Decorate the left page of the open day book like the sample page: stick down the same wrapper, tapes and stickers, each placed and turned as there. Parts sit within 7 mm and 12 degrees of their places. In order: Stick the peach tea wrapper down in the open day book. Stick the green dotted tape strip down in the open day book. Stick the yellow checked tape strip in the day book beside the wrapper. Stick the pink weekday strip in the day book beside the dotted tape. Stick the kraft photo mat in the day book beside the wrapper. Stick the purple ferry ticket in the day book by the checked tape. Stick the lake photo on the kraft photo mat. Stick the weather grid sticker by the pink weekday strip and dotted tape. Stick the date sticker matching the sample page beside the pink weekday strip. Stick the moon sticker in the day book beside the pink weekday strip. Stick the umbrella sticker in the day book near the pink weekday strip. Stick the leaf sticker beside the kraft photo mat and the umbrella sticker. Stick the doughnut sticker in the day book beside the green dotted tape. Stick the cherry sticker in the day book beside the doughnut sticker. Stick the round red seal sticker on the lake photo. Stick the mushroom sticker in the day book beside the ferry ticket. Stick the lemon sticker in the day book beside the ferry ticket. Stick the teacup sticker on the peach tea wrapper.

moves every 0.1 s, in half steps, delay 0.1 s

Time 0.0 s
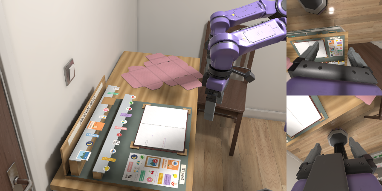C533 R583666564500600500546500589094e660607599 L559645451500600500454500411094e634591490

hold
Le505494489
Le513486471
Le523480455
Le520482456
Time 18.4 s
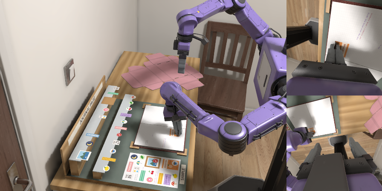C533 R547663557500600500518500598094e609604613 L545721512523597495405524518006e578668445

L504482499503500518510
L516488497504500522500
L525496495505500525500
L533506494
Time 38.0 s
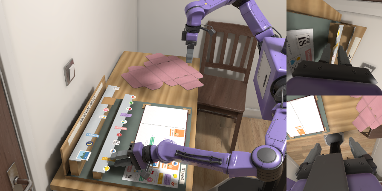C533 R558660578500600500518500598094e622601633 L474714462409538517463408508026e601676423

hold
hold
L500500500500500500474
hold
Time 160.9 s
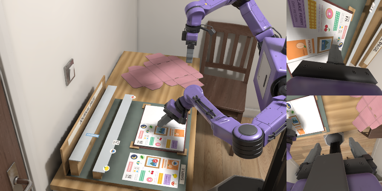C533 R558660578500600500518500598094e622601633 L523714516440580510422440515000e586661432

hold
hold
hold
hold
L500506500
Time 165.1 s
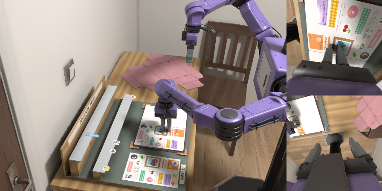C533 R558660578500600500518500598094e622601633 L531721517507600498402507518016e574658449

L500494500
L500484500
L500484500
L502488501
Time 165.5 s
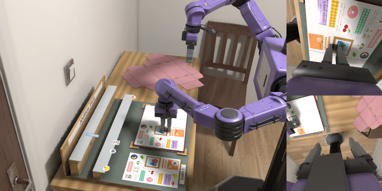C533 R558661578500600500518500598094e622601633 L531721517507600498402507518016e574658449

hold
hold
hold
L492484520503500511503
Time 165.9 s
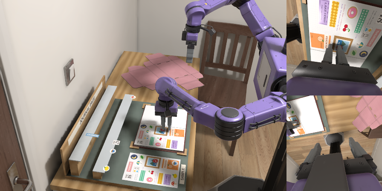C533 R558660578500600500518500598094e622601633 L531719517507600498402507518016e574657449

L484466545506500527500
L472458577508500547500
L464464594511500560500
L457474604513500567500e487516534
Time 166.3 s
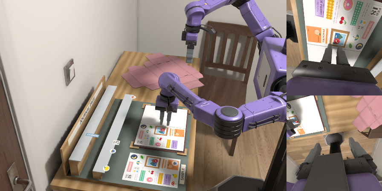C533 R558660578500600500518500598094e622601633 L528715523493600500402493518019e573656450

L454480607514500569500e484518543
L450488608514500569500e482524557
L448490607514500569500
L444494606514502569500
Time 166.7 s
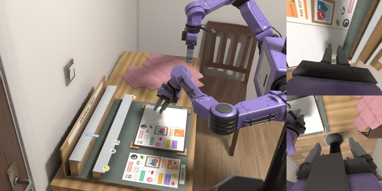C533 R558661578500600500518500598094e622601633 L519711544449586508416448515019e570660461

L443500604514502569500
L434508597511500571500
L432512590513500567500e500556586
L432518571511502554500e509566572
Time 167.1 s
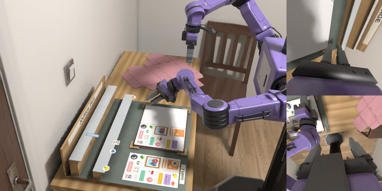C533 R558660578500600500518500598094e622601633 L509711561422561514440421511019e568664471

L438522550506502535500e516570555
L446520525e516556536
L455516511e513538527
L463508503
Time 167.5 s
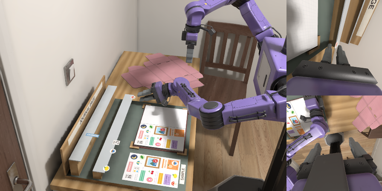C533 R558660578500600500518500598094e622601633 L498714571409539516462408508019e570675483

L474500502
L485498502
L494498500
hold
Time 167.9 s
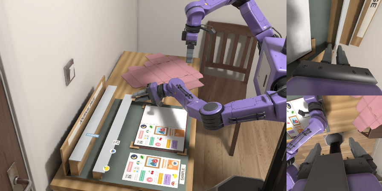C533 R558660578500600500518500598094e622601633 L493714572409538516462408508019e571677485

hold
L501500498502500501481
hold
hold
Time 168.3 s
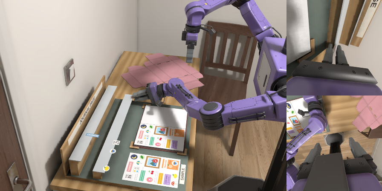C533 R558660578500600500518500598094e622601633 L493715572409539516462408508002e571677485

hold
L500504500
L500496500
L504484495
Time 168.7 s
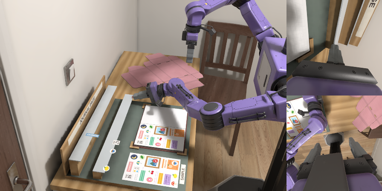C533 R559660578500600500518500598094e622601633 L493713572409537517464407507000e571677485

L520474477499500497500
L540470452499500497500
L558476422497500491500
L567484399497500482500
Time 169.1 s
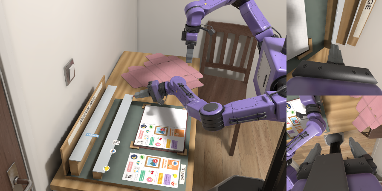C533 R558661578500600500518500598094e622601633 L496710569409538517462408507000e570675480

L569492387495500477500
L570498384495498475500
L569502381494498473500
L569502381496498474500
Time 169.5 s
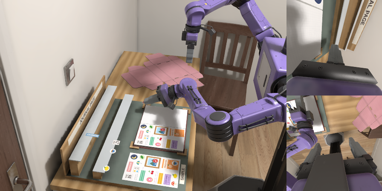C533 R558660578500600500518500598094e622601633 L508708550414549516452413509000e572670460

L569506381496500474500
L569508381496500474500
L567510379494500473500
L567512379494498473500
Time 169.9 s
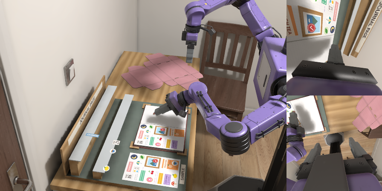C533 R558660578500600500518500598094e622601633 L520708529423562514439422511000e581666439

L567514379494498473500
L567516380494500473500
L565520380494500473500
L562524383495500475500
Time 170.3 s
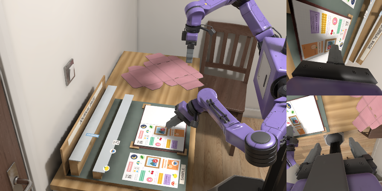C533 R558660578500600500518500598094e622601633 L532710508434574512427433514000e596661422

L550526407497498482500
L537526436497500489500
L518518468
L506510487499500496500
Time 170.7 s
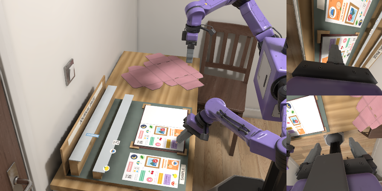C533 R558660578500600500518500598094e622601633 L541715490443581510420442515000e613657412

hold
hold
hold
L503508499
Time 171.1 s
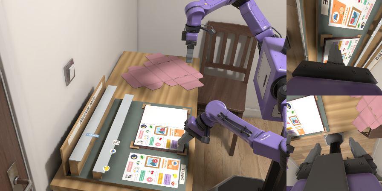C533 R558660578500600500518500598094e622601633 L542716489444582510419443515000e615656412

L503516499499500497500
L504520499497500484500
L504514499494500467510
L507510498491500455507
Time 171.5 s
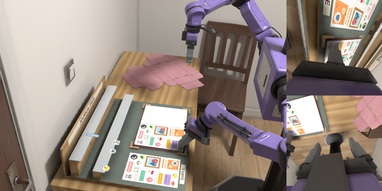C533 R558660578500600500518500598094e622601633 L543718488446584509417446516000e614657412

L509508499490500451500
L508508500490500451505
L506506500492498451505
L504508499492498453500
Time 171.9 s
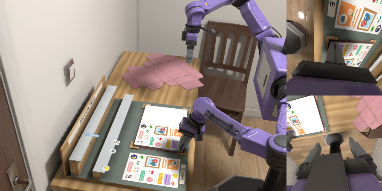C533 R558660578500600500518500598094e622601633 L544720488472596504406472518008e605657416

L504506499492500458500e453506531
L504508501494500467500
L502512501496500474500
L500512500497500484500
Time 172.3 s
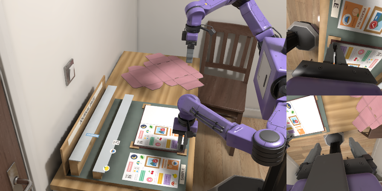C533 R558660578500600500518500598094e622601633 L545720488499600500402499518011e597658422

L498512499498500493496
hold
hold
L498508499
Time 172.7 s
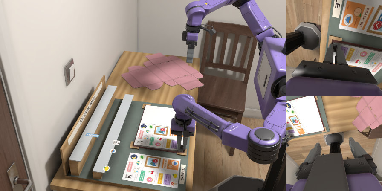C533 R559660578500600500518500598094e622601633 L545721488506600498402506518012e594658424

L498504499500500500508
L497500501
L498498499500500500510
L507498498500500500505
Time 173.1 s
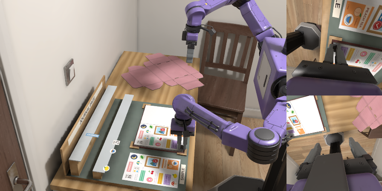C533 R558660578500600500518500598094e622601633 L545721488506600498402506518011e594658424

L516498497499500497500
L518502497
L509506499
L503510499
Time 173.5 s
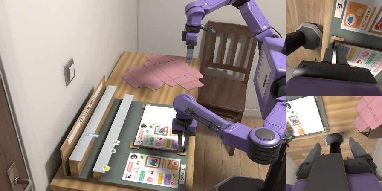C533 R558660578500600500518500598094e622601633 L547720488507600498402507518016e595658423

L500510500
L500508500
L500504500
L500494500
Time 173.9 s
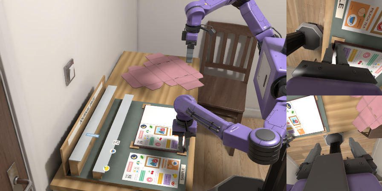C533 R558660578500600500518500598094e622601633 L547722488507600498402507518016e595658423

L500486500
L500484500
hold
hold
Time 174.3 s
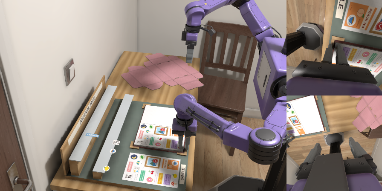C533 R558661578500600500518500598094e622601633 L547720488507600498402507518016e595657423

hold
hold
L476480484503500511503
L448462465504500526500
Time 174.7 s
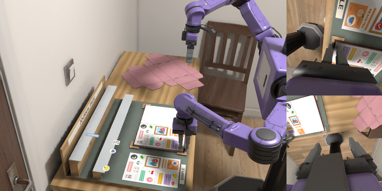C533 R558660578500600500518500598094e622601633 L547719488507600498402507518018e595657423

L413454442508500547500
L395462427511500560500
L381472419513500567500
L375478417514500569500
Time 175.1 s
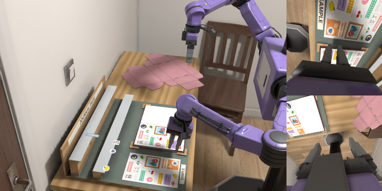C533 R558660578500600500518500598094e622601633 L532712477479598503404479518019e602656418

L372484420513500571500
L369488422513500573500
L368494425513500573500
L368496427513500573500
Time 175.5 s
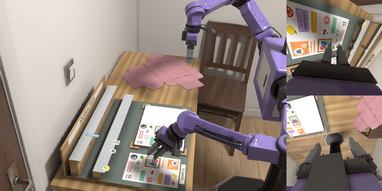C533 R558660578500600500518500598094e622601633 L509710463440579510422439514019e612656413

L372502435512500569500
L375506444511502566500e467538519
L392516462509502551500e456552526
L410526478507502531500e454556532
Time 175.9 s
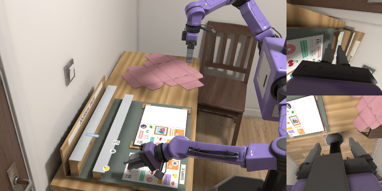C533 R558660578500600500518500598094e622601633 L485710451413547515454412509019e610659414

L431524493503500516500
L445518502
L460508506
L470500508
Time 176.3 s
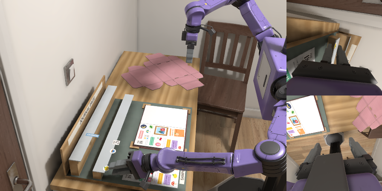C533 R558660578500600500518500598094e622601633 L473714450409538516463408507019e602667420

L482496503500500500500
hold
hold
hold
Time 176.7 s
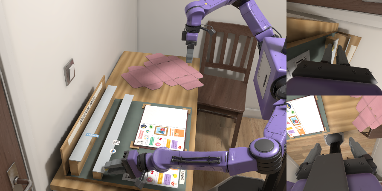C533 R558660578500600500518500598094e622601633 L470713450409538516463408507019e598667422

hold
L499500502500500500481
hold
hold
hold
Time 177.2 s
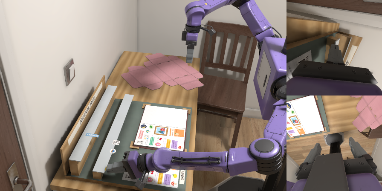C533 R558660578500600500518500598094e622601633 L470713450409538516463407507000e598667422

hold
L500492500
L502482501
L522472509
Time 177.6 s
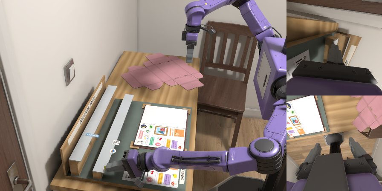C533 R558660578500600500518500598094e622601633 L470713451409538516463407507000e598667422

L550468522499500497500
L582474540499500491500
L604480557497500482500
L615492569495500475500
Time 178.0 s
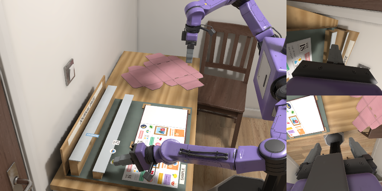C533 R558660578500600500518500598094e622601633 L480708455410541516460409508000e603664418

L619498575494500471500
L619506577495500469500
L618506579495500469500
L618510579495500469500
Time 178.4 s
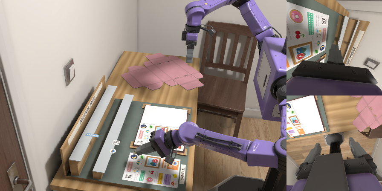C533 R558660578500600500518500598094e622601633 L501707468418556514445417510000e612658413

L617512581495502469500
L617514581495502469500
L617518581495500469500
L617522581495500469500
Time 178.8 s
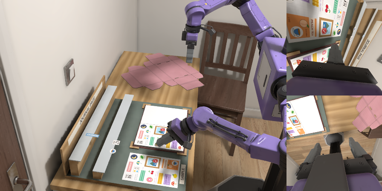C533 R558660578500600500518500598094e622601633 L522709482430570512431429513000e614657412

L615528580495500469500
L596530568495500475500
L571530549497500484500
L539522529499500491500
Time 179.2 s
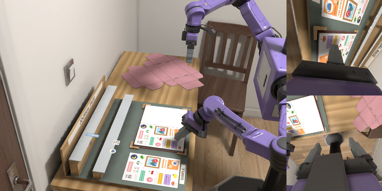C533 R558660578500600500518500598094e622601633 L540714495442581510421441515000e609658414

hold
hold
hold
L500508500
L503516499499500497500
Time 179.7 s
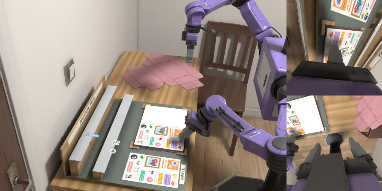C533 R558660578500600500518500598094e622601633 L544716498444582510419443515000e607659416

L503520499497500484500
L505516497494500467510
L504510499492500453507e459506525
L506508500491500449500e456508526
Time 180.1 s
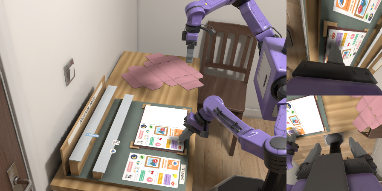C533 R558660578500600500518500598094e622601633 L544719497451587508415450516006e605660417

L506508500491500449504
L506506500492500451506
L504506499491500455500
L504506501492500460500
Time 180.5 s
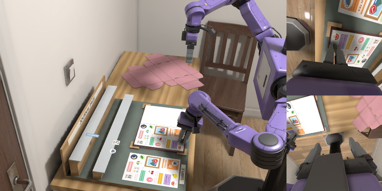C533 R558660578500600500518500598094e622601633 L545720497480598503404480518010e597661422

L504508501494500467500
L502510501496500474500
L503508499497500484500
L500508500
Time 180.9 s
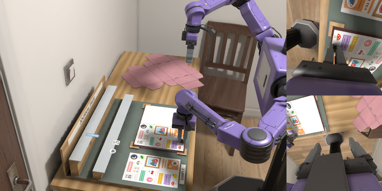C533 R558660578500600500518500598094e622601633 L546721497503600499402503518011e590661427

hold
hold
L500500500
L500496500
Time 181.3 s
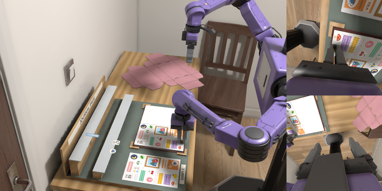C533 R558660578500600500518500598094e622601633 L546722497506600498402506518010e589661428

L500494500
L503492499500500500506
L511494499501500498500
L520496498
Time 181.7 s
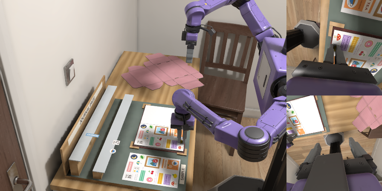C533 R558660578500600500518500598094e622601633 L546721497506600498402506518016e589660428

L517502499499500497500
L509506499
L502510501
L500510500
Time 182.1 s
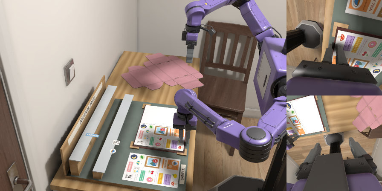C533 R558660578500600500518500598094e622601633 L549721497507600498402507518016e590660428

hold
hold
L500494500
L500486500
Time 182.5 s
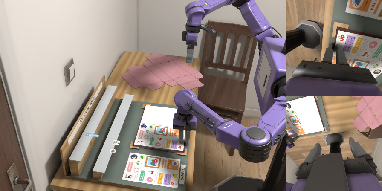C533 R558660578500600500518500598094e622601633 L549722497507600498402507518016e590661428

L500484500
hold
hold
hold
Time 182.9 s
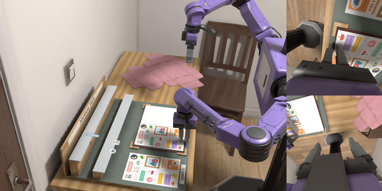C533 R558660578500600500518500598094e622601633 L549720497507600498402507518016e590660428

hold
L476480488503500511503
L451462476506500527500
L418454462508500547500
L398462451511500558500
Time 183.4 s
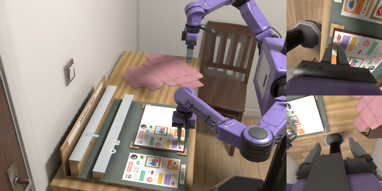C533 R558660578500600500518500598094e622601633 L545717495501600499402501518019e591659426

L383472447513500567500
L377478445514500569500
L376484449513500571500
L375488451513500571500
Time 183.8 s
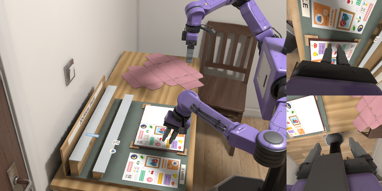C533 R558660578500600500518500598094e622601633 L526711487464593506409463517019e600658419

L374494452513500571500
L372498454513500571500
L371506458513500571500e498536506
L375512465512502569500
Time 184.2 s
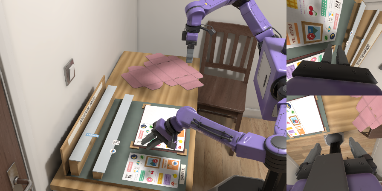C533 R558660578500600500518500598094e622601633 L503709478428569512433427512019e605660416

L393522479509502551500
L414526492505502531500
L436522503503500516500
L452516506
